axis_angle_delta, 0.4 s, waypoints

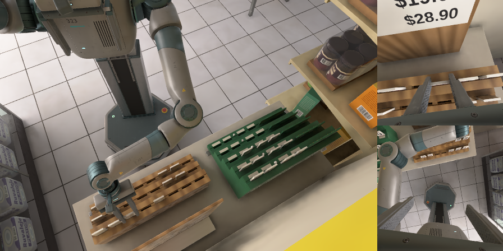R 359 52 643, 0 0 -100, 0 -100 0, 128. L 754 39 170, 41 15 -90, 35 -94 0, 43. Base. Camera 867 236 1150, -42 7 -90, 14 99 1

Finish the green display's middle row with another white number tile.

right position: 0.0 0.0 0.0; rotation: 0.17 -0.99 0.00 0.1
left position: -1.1 0.2 4.6; gripper: 3.3
base: 0.0 0.0 0.0
